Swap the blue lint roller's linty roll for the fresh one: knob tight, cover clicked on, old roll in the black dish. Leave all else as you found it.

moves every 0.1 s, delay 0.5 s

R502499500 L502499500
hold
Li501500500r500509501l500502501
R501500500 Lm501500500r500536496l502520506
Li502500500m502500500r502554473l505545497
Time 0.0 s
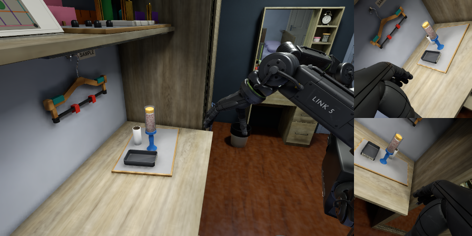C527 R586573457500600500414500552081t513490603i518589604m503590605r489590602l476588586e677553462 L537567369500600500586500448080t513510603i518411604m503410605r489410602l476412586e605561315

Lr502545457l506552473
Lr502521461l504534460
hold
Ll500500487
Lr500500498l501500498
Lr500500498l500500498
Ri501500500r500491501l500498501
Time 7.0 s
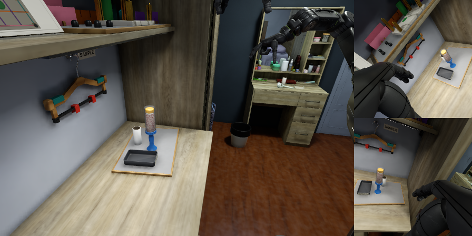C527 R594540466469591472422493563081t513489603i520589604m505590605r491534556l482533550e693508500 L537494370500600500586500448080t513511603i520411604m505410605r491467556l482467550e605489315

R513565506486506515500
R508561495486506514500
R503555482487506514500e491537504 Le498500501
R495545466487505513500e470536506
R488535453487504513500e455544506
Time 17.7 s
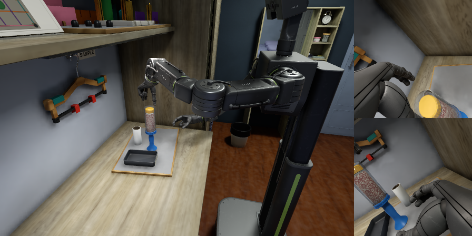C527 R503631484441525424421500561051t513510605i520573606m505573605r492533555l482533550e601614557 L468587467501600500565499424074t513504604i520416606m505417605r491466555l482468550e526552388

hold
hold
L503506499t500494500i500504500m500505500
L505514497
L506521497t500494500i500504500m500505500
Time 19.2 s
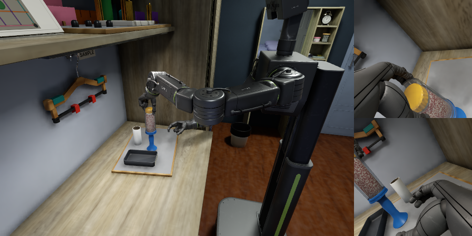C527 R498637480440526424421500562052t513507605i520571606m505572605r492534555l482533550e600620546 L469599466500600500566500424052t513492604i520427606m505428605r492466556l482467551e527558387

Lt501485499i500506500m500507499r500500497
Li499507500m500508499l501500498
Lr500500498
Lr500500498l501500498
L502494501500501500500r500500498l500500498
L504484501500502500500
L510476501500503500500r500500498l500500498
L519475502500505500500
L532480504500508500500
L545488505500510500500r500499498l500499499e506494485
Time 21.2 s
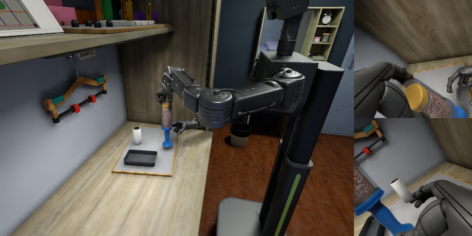C527 R498637480440526424421500562052t513507605i520571606m505572605r492534555l482533550e600620546 L490596468499600500550500413049t513491605i520429606m505429606r492465548l482466544e530557379

hold
R499499497t500502500i500498500m500497500 Lt501482497i500508499m500509498
R496499493t500505500i500496500m500495500e498503489 Lt502471494i499513499m499515497
R492499487i500496500m500495500e496505481 Lt503466491i499516498m499517496
R489500482t500504500i500495500m500495500e492505476 Lt503466490i499517497m500518495
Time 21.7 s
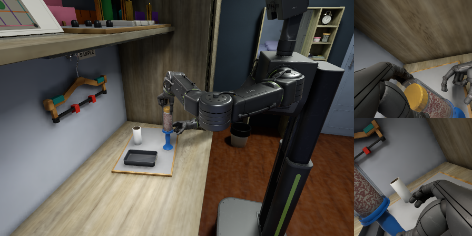C527 R498637480440526424421500562052t513507605i520571606m505572605r492534555l482533550e600620546 L491599468500600500548500413049t513491605i520429606m505429606r492464547l482465543e530559379

R486502479t500504500i500495500m500495500 Lm500519495
R486504478t500504500i500495500m500495500 Li499518497
R488504483t500504500i500494500m500495500
R492503488t500504500i500494500m500495500
Rt499504500i500494500m500495500
R499500498t499505500i500494500m500495500
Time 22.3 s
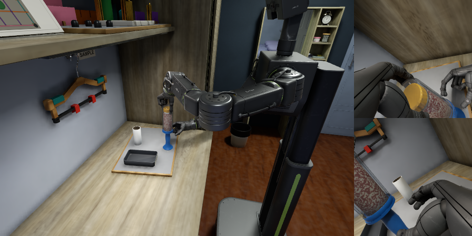C527 R495637477440526424421500562043t513511605i520567606m505567605r492534555l482533550e599621541 L491599469500600500548500413047t513490604i520429605m505429605r492464547l482465543e530559379

Rt500505500i500494500m500495500
Rt500505500i500494500m500495500
Rt500501500i500494500m500495500
Ri500499500m500495500
R501500500t501510498i499495498m500497498l501500499
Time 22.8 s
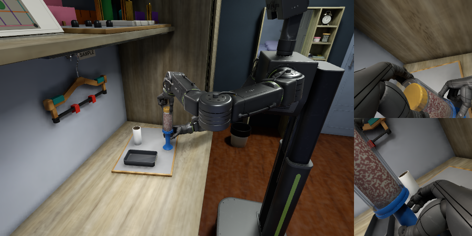C527 R490638470440526424421500562029t513517605i520558606m505559605r492534555l482533550e595622533 L490599468500600500548500413047t513490604i520430605m505430605r492464547l482465543e530559379

R501501500t502523493i498490496m500492496r500500498l501500498 L501498500
R502502500t504533487i498484494m499487493 L501496500
Rt504534485i498483493m499486493r500500497l501500498 L501493500
Rt503533486i497483493m499485493l501500498 L501489501
Rr500500498 L502483501
Rr500500498l500500498 L502474501500502500500
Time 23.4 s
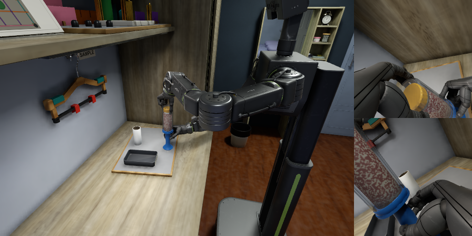C527 R490638470440526424421500562021t512519605i520552606m505553606r492534555l482533550e595622533 L490599468500600500548500413047t513490604i520430605m505430605r492464547l482465543e530559379

Ri497482493r500500498l500500498 L502468501500506500500
L501460501500511500500
Rr500500498l500500498 L501448501500516500500
L501440501500518500500
L502436501500520500500e494474514
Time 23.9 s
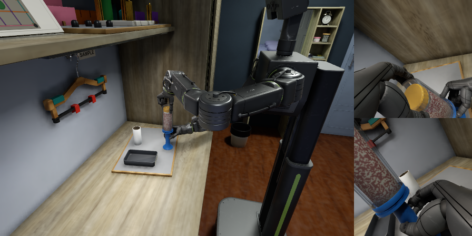C527 R490639470440526424421500562018t513522604i520552606m506553605r492534552l483533547e595622532 L490597468500600500548500413047t513490604i520430605m505430605r492464547l482465543e530558379

Rr500501498l500501499 L507443501500519500500e496470512
L514455501500518500500e500469506
L523471502500516500500e503475500
L530485501500515500500e504484496
L533502500500516500500e504498492
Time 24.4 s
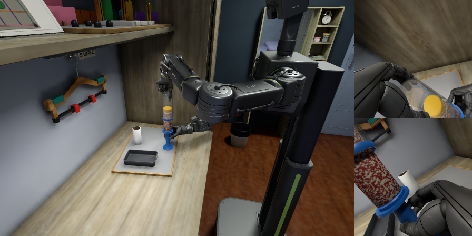C527 R490639470440526424421500562018t514522604i522552606m506553605r492533549l482533544e595622532 L490579468500600500534500406047t513490604i520430605m505430605r492464547l482465543e529552381

Rr500501499l500501499 L533519497500518499500e503509491
L529536494500520499500
L524548490500522499500
L520556488500523500500
L516561486500523500500
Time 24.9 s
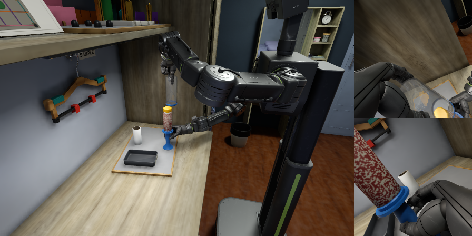C527 R490639470440526424421500562018t514522605i522552606m506553605r492534548l482534543e595622532 L496562469500600500510500400047t513490604i520430605m505430605r492464547l482465543e529541383

L513564486500523500500e504530493
L512566485500523500500t501466491i498517498r499499499
L511566485499523500500
L510566485499523500500
L509566486499523500500
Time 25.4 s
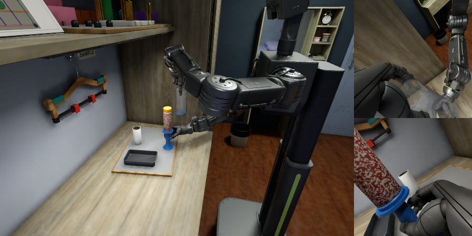C527 R490639470440526424421500562018t514522605i522552606m506553605r492535547l482535543e595622532 L507577466500600500481500402047t513490604i520430605m505430605r492464547l482465543e530548378

Ri495481492r499501500 L509565487500522500500e502527506
L508559489500519500500e501523508
L506551492500515500500
L504536496500510500500
L502520498
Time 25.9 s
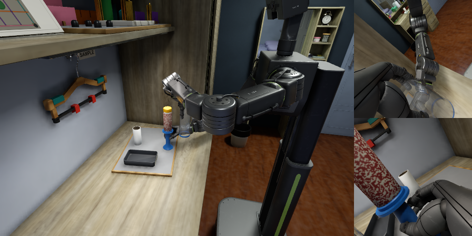C527 R490639470440526424421500562018t514522605i522552606m506553605r492535547l482535543e595622532 L512604460500600500450500414047t512490604i520430605m505430605r491464547l482465543e532561376

Lt504466491i498517498
L501501500500500501500
hold
hold
R500501500 L501501501500499500500t502474495i499513499m501514497
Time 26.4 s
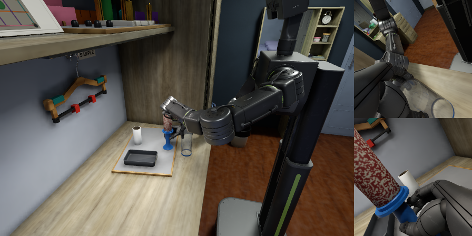C527 R490639470440526424421500562018t514522605i524551606m506552605r491536547l482535543e595622532 L514628455501600500429501429047t512490604i520430605m505430605r491464547l482465543e533571379

Rt502531487m499487494 L501501501500498500500t501491499i500504500m500505499
Lt500501500i500499500m500499500
R501501501 L501500500t500501500i500499500
Rt502530488m498488495 Lt500501500i500498500m500498500
L501498500t500501500i500498500m500498500
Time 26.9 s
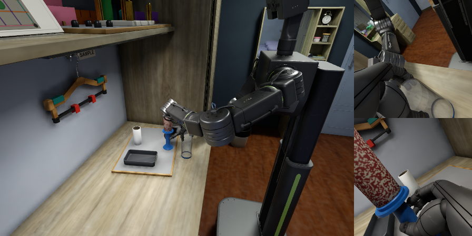C527 R490639470440526424421500562018t514522605i524551606m506552605r491536547l482535543e595622532 L514629455500600500428500430048t513490604i519430605m505430605r491464547l482465543e533572379

L501488500t500506500i500494500m500494500r500501501l500500501
L500474501t500511500i500490500m500490500l500501503e496483498
L496459503i500490500m500490500r500502505e492468500
L490449507i500495500m500495500r500501503l501502504e487457508
L479445513i500501500m500499500r501502504l500500503e484453518
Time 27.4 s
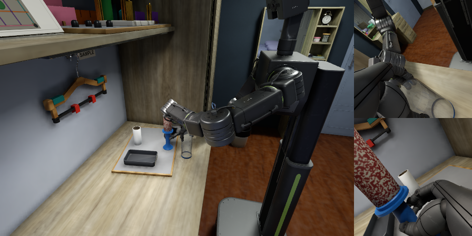C527 R490639470440526424421500562018t515521605i524551606m507552605r491536547l482535543e595622532 L514630455500600500430500429052t512493604i520428605m505428605r491464547l482465543e533572379

L469445519i500502500m500501500r500500504e482451528
L462447522500501500500t500499500r500500504l500500501e483450538
L460448524l501500501e485455543
L462452522e488468542
Rt500529489 L467459520l500500501e491470542
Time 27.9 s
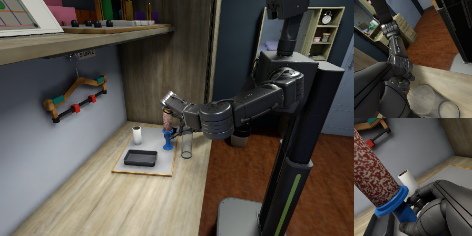C527 R490639470440526424421500562018t515521605i524551606m506552605r491536547l482535543e595622532 L513619456500600500430500429074t512504604i520416605m505417605r491466551l482466546e531564378

L475476515e494478535
Ri493481491 L482491511500501501500e497486527
Ll501500501
L496501503
hold
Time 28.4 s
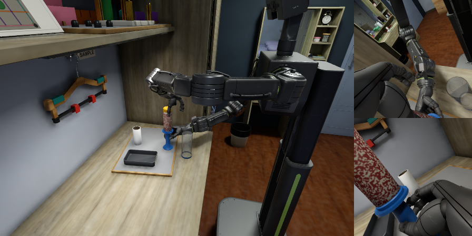C527 R490639470440526424421500562018t515521605i524551606m506552605r491536547l482535543e595622532 L498597464501600500429501430072t512503604i520419606m505418605r491466555l482466549e525545392

Rt500530488i491481491m500490495 L501500500l500501500
hold
hold
Ri494481491m499491496
L501500500t500496500i500502500m500503500
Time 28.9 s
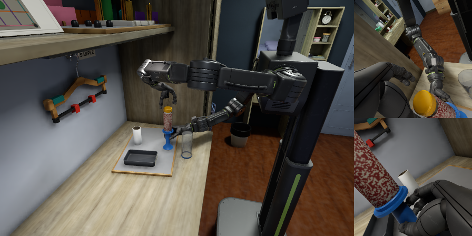C527 R490639470440526424421500562018t515520605i525550605m505552605r491536547l482535543e595622532 L491592468500600500428501430072t512503604i520419606m505418605r491466555l482467550e523539402

Ri496482492 L500506500t500491500i500508500m500508500
R501501500i500484494 L500512501t500487500i500511500m500512500
L500515501t500488500i500511500m500512500
Ri496482492 L501514501t500488500i500511500m500512500
L501509500500499500500t500489500i500511500m500512500
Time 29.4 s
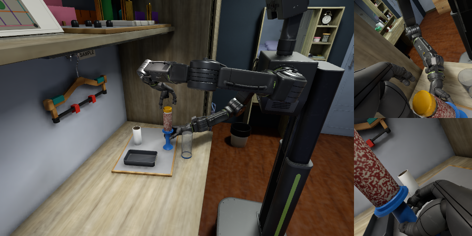C527 R490639470440526424421500562018t515521605i521551605m507552605r491536547l482535543e595622532 L490592468500600500428500430072t512503604i520419606m505418605r491466555l482468550e523539402

L501505500500498500500t501500500i500502500m500503500
Rt499529489i500484494m498490496 L501501500500496500500t501495499i500502499m500502499
L501501500499493500500t501486497i499505499m500505498r500500497l501500498
L501500500500486500500t501478495i499510498m500510497
Ri498483493m499489495 L501499500500478500500t501480495e505492482
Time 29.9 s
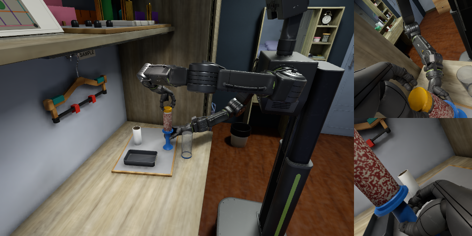C527 R490639470440526424421500562018t515521605i519552606m507553605r491536547l482535543e595622532 L490596469500600500428500430043t513488604i520432606m505432605r491466555l482468550e523542403

L501499500500470500500t502479495i499511498m500513497r500500498l501500498
L501499500500467500500t504479495r500500498
L501499500500475500500r500500498l500500498
Rt498528489m499488495 Lt506478494r500500498l500500498
hold
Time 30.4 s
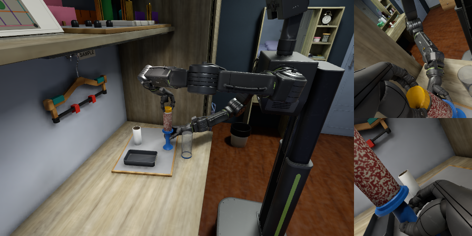C527 R490639470440525424421500562018t515522605i519552606m506553605r491536547l482535543e595622532 L490597469500600500434500425034t512483604i520437605m505436605r492466553l482467548e523542401

L500500500500498501500r500500498l500499498
hold
hold
L501500500500500500500r500499499l500499499
hold
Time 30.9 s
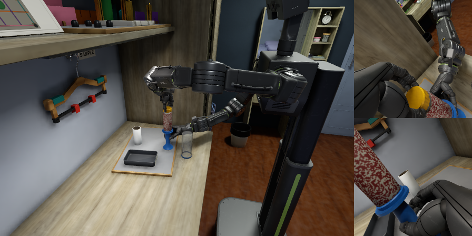C527 R490639470440525424421500562018t514522604i518552606m506553605r491536547l482535543e595622532 L490597469501600500465500406033t511483604i520438605m506437605r492466551l482467546e526539392

hold
hold
Rt497528489 L500500500r500499499l500499499
hold
hold
hold
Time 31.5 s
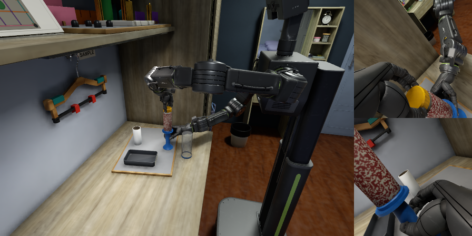C527 R490639470440525424421500562018t514522604i518552606m506553605r491536547l482535543e595622532 L490597469500600500466500406033t513483604i520438605m506437605r492465548l482465543e526538392

L501500500499477500500e506487490
L500501500499454500500
L501500500500438500500e517458485
L502501501501435501500
L502500501501442501500e521428531
L501500500501452500500e518441535
Rt496528489 L501500499501461500500e512464527
L501500499501465500500e505486514
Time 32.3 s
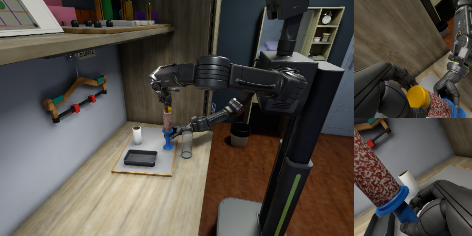C527 R490639470440525424421500562018t513522604i518552606m506553605r491536547l482535543e595622532 L490597469500600498495498400033t514483604i520438605m506437605r492465547l482465542e527535389

L501501500500458500500e495507503
L500501500500446501500e486525499
L499500501500435501500e479536507
L498500500500429502500
L499500500500427501500e487510548
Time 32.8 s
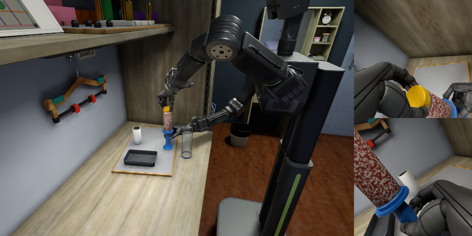C527 R490639470440525424421500562018t513522604i518552606m506553605r491536547l482535543e595622532 L490597469501600499564499423033t515483604i520438605m505437605r492465547l482465542e535512396

L501500500499427501500t500478495r499499500e498489568
L502500500499427500500e504486574
L502500500498428500500e508491574
L501500500498442500500e509496559
L502500501499464500500
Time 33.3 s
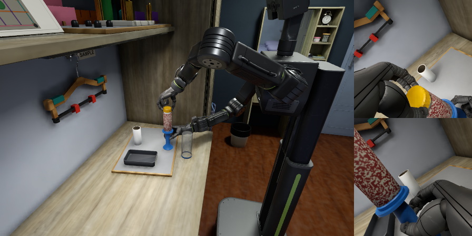C527 R490639469440525424421500562018t513522604i518552606m506553605r491536547l482535543e595622532 L490597468501600501600499494033t515483604i520438605m505438605r492465547l482465542e530519399

Rt495528489i499484494
hold
hold
Lt500477493m499510497
Lt500484496i499506499m500507498
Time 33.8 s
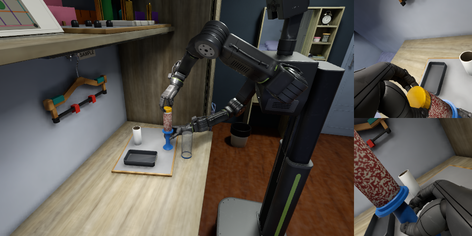C527 R490639470440525424421500562018t513522604i518552606m506553605r491536547l482535543e595622532 L490597469500600500562500578033t514484605i520439605m505438605r491464547l482465542e531515425

L500500500500501500500t500495500i500502500m500502500
L500500499500504500500t500501500i500499500m501500500
L501500499500509500500t500501500i500499500m500499500
L501501499500517500500t500501500i500498500m500498500
L501501499500534500500t500502500i500497500m500497500
L501500500500551500500t499506500i500494500m500494500r500500501l500500501e499494461
L501499499500563500500t499506500r500502503l500501503e494504442
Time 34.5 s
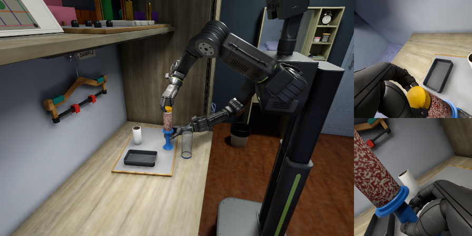C527 R490639470440525424421500562018t513522604i518552606m506553605r491536547l482535543e595622532 L490597469500600500556500583034t514484605i520438605m505437605r491464547l482465542e532515429

L502499500500569500500t499504500i500496500r500501503l501502505e489523425
L502500500501570500500t499501500r500501505l500501503e490534419
L501499500501570500500l501502503e495540423
L500499499501570501500t499499500r500500503l501501503
L500499498501570501500
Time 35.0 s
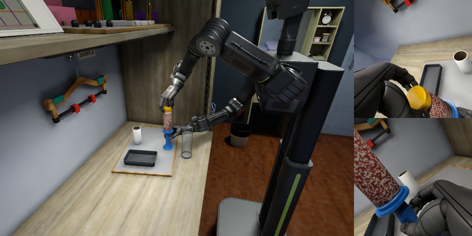C527 R490639470440525424421500562018t513522604i518552606m506553605r491536547l482535543e595622532 L490597469500600500580500560042t514489605i520434605m506434605r491464547l481465543e532513423

L500499499501566501500r500500502
L499498500502562501500l500500501e501528475
L498498501503560501500
Rt494528489i499484494 L498499500502561500500r500501501
L499499500502564499500
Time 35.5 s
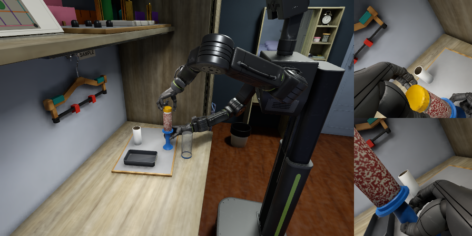C527 R490639470440525424421500562018t513522604i518552606m506553605r491536547l482535543e595622532 L491598469502600499594498466049t513492605i520430605m505430605r491466553l482467548e529524393

L500499501502568499500
L501499502502570499500e482529541
L502500502502571499500e483512554
L502499502502559499500e487496554
L502498502501537500500
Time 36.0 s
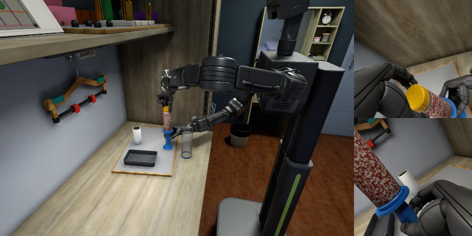C527 R490639470440525424421500562018t513522604i519552606m506553605r491536547l482535543e595622532 L490597468500600498531498405048t513492605i520430605m505430605r491466555l482468550e530536383

L501498501500517500500
hold
hold
L501500499
Lt500498500i500503500m500503500
